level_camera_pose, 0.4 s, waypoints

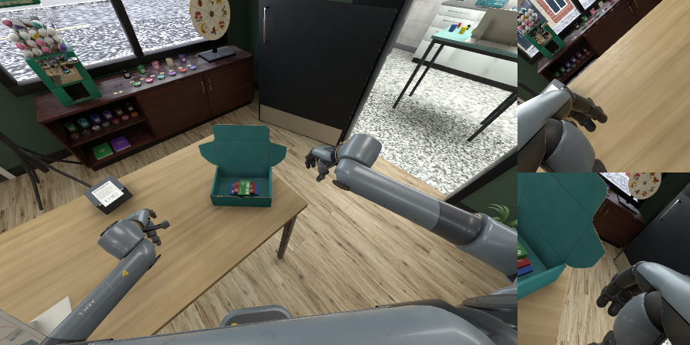R 197 513 430, -1 100 2, -28 -2 96, 45, tips 17 16 124, 26 78 125, 6 78 125, -15 78 121. L -364 639 273, 1 100 3, 53 2 -85, 88, tips 16 6 123, 28 -98 125, 6 -99 125, -17 -99 121. Base. Head -6 50. Camera 736, 0 77 64, 100 0 0
R549628357499600502472498596045t500500500i500500500m500500500r500500500 L409660318501600503553502415088t500500500i500500500m500500500r500500500 B500500500 E500500

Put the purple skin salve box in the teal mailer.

Ri501500500 L390665296499600503566503425089
